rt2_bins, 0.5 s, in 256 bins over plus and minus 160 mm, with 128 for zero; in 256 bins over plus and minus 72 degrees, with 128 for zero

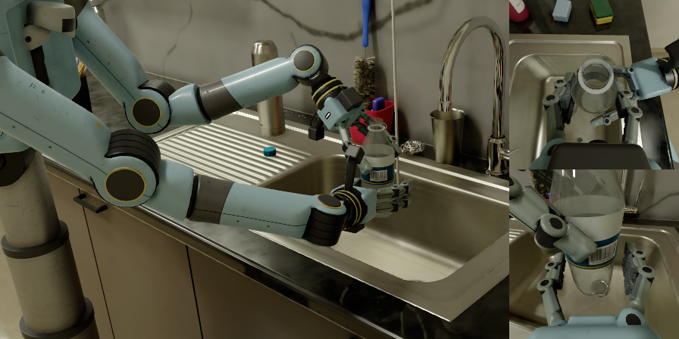R 649 68 101, 50 84 -20, 86 -51 0, 83. L 644 56 158, 50 -54 -68, -73 -68 0, 56. Camera 542 -1125 698, -10 91 -41, 99 5 -11

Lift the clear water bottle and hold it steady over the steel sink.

0 128 129 128 128 128 128 120 128 128 128 128 128 128 122
